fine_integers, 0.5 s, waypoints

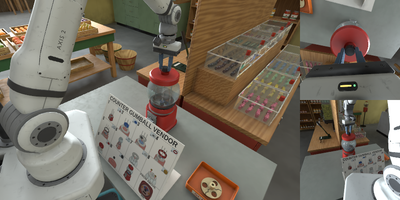R 548 232 368, 0 1 -100, -62 79 0, 32. Base. Camera 191 -361 722, 34 70 -63, 91 -42 2
54757,23159,36794,-10251,29657,72,3211,0,0,0

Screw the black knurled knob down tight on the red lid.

54769,23166,36670,-13415,28382,67,4211,12,5,0
